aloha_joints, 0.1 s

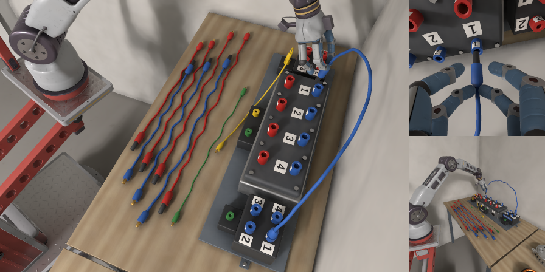R joints 53 41 67 -21 47 -47, 719 -669 217, 5 -51 -86, 100 9 0, 33, tips 18 -24 146, 18 24 146, -18 10 144, -18 -10 144. Torso joints 361. Base. Camera 30 -827 852, 41 34 -85, 64 -77 1
[0.927, 0.717, 1.177, -0.371, 0.815, -0.824, 0.26, 0.018, -0.024, 0.146, 0.018, 0.024, 0.146, -0.018, 0.010, 0.144, -0.018, -0.010, 0.144, 0.361, 0.000, 0.000, 0.000]

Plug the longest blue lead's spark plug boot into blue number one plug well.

[0.927, 0.716, 1.179, -0.372, 0.812, -0.821, 0.26, 0.018, -0.024, 0.147, 0.018, 0.024, 0.146, -0.018, -0.009, 0.134, -0.018, 0.009, 0.134, 0.361, 0.000, 0.000, 0.000]
